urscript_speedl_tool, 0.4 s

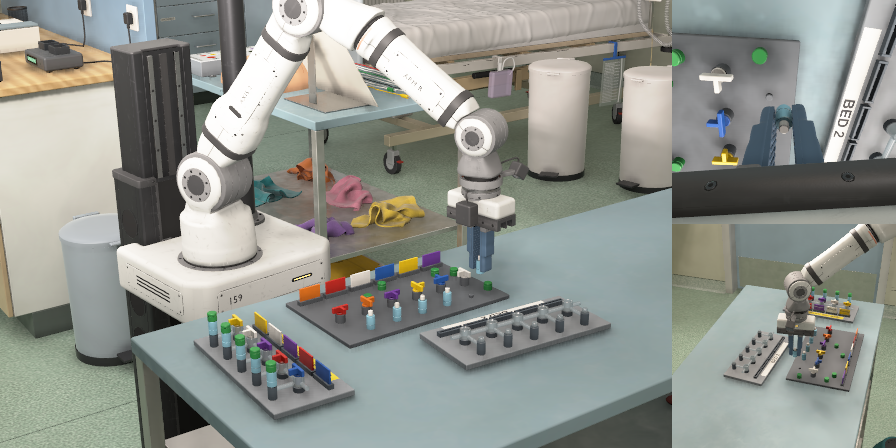R 223 667 1659, 1 100 0, 66 -1 -75, 13. Base. Camera 1604, -1 34 94, 100 3 0

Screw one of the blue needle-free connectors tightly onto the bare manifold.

speedl(in_tool([0.036, 0.242, -0.020, -0.01, -0.01, -1.56]), a=5)
rq_move(255)
set_base([0.000, 0.000, 0.000])
